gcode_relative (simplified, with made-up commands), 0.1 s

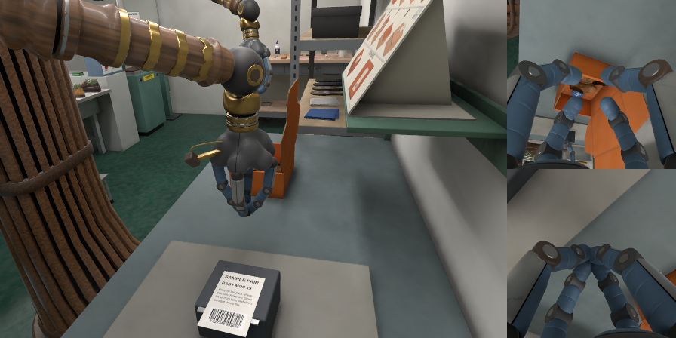R 648 -310 132, -4 5 -100, 4 100 5, 5, tips 0 -13 179, 8 -1 179, 0 11 179, -12 2 180. L 598 322 249, 10 -29 -95, 47 86 -21, 40, tips 0 30 179, 30 0 179, 0 -30 179, -30 0 179. Base. Camera 757 -877 500, -13 89 -44, 99 13 -4

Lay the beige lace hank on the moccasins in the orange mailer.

T1 G91 G1 X-8.7 Y19.4 Z0.3 A0.1 B-0.2 C-3.9 S0.0
T2 G91 G1 X0.0 Y0.0 Z0.0 A0.0 B0.0 C0.0 S40.2
